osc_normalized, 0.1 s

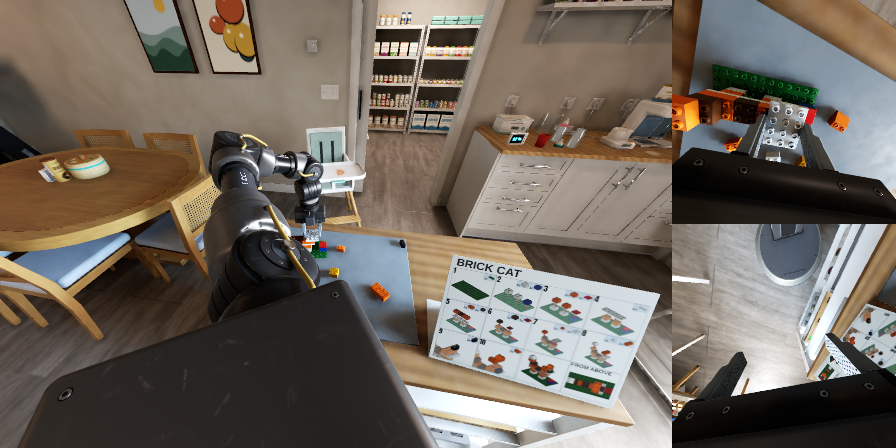R 364 -131 370, 0 0 -100, 0 100 0, 110. L 256 733 100, 0 0 -100, 94 -34 0, 47. Base. Head 67 39. Camera 83 78 690, 30 72 -63, 92 -39 0

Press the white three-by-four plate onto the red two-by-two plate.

[0.000, 0.000, 0.000, 0.000, 0.000, 0.000, -1.00, 0.002, 0.004, -0.021, 0.000, 0.000, 0.000, 0.33, 0.000, 0.000, 0.000, 0.000, 0.000]
